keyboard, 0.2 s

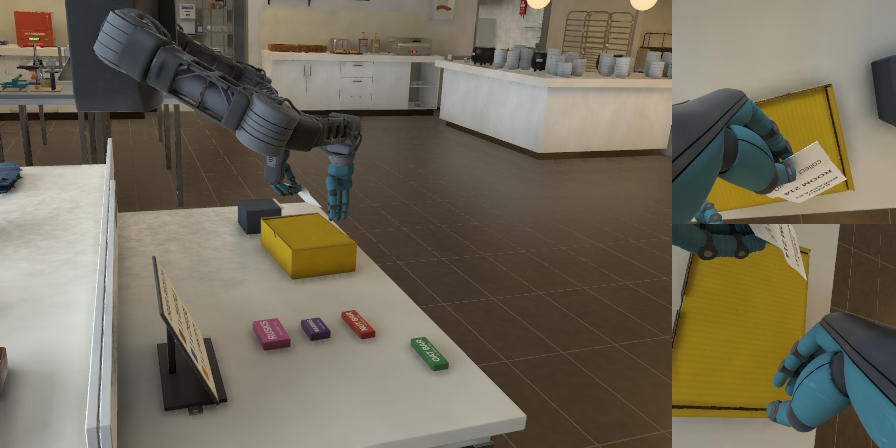R 12 486 1526, -2 88 -47, 4 47 88, 15, tips 15 32 124, 21 62 126, 4 61 125, -12 62 122. L -100 443 1645, 56 62 55, 45 -78 44, 0, tips 15 -45 123, 21 -55 125, 4 -56 124, -13 -52 122. Base. Camera 636, 1 32 95, 100 -4 0

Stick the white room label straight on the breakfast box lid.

L> d8 f3 s29 e12 l1
